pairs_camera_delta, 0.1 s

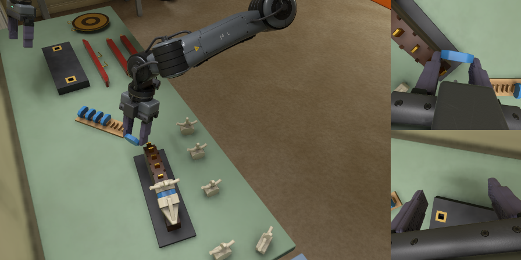R -608 -315 1132, -22 88 41, -76 -42 50, 94. L -167 17 909, -20 84 50, -85 -41 35, 46. Base. Camera 809, 0 -69 -72

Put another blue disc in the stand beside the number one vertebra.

R: position x=+0 y=+0 z=+0 | L: position x=+23 y=+20 z=-31 rotation rx=+2.1 ry=-12.8 rz=-14.0 grip=-14 | base forward=+0 left=+0 turn_left=+0.0
